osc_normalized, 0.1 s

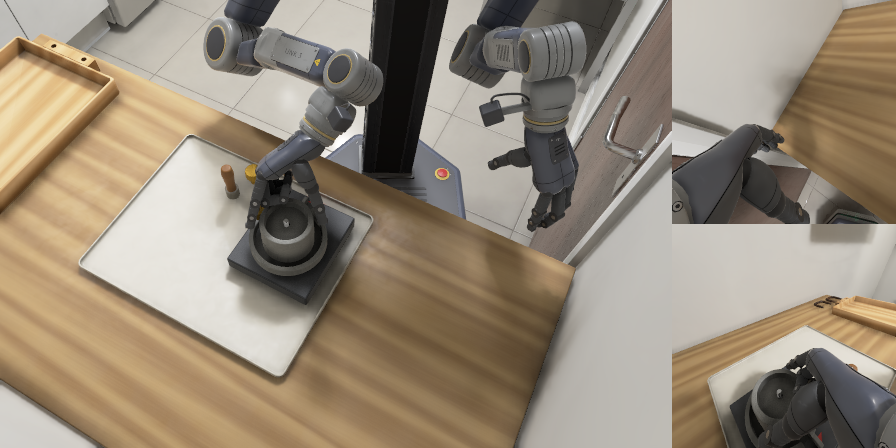R 534 -239 101, 61 6 -79, 9 -100 0, 67, tips 16 -9 124, 15 103 125, 6 43 71, -10 41 63, -22 39 57. L 488 121 113, -16 -18 -97, -82 -52 23, 96, tips 15 11 123, 21 -104 125, 4 -104 126, -13 -105 122, -28 -103 103. Base. Camera 965 -160 834, -50 0 -87, -1 100 1

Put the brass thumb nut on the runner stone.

[0.000, 0.000, 0.000, 0.000, 0.000, 0.000, -0.41, 0.000, 0.000, 0.000, 0.000, 0.000, 0.000, 0.000, 0.000, 0.000, 0.000, -0.005, 0.008, 0.003, -0.005, 0.007, 0.000, 0.000, 0.000, 0.000, 0.000, 0.000, -1.00, 0.000, 0.000, 0.000, 0.000, 0.000, 0.000, 0.000, 0.000, 0.000, 0.000, 0.000, 0.000, 0.000, 0.000, 0.000, 0.000, 0.000, 0.000]
